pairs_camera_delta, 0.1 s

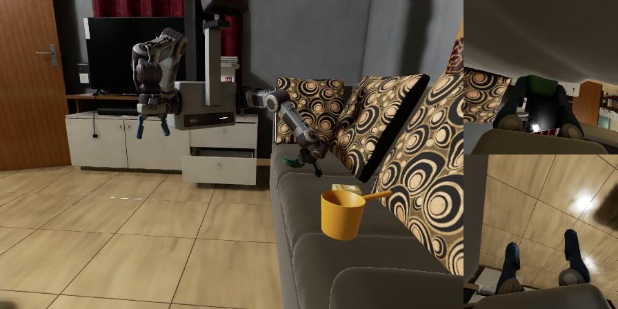R -242 -65 862, -1 96 26, -82 14 -55, 72. L 308 42 1305, -29 35 89, -94 8 -34, 39. Base. Camera 826, 1 -96 -27

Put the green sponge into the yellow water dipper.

R: position x=+0 y=+0 z=+0 | L: position x=+0 y=-6 z=-1 grip=-1 | base forward=+0 left=+0 turn_left=+0.0
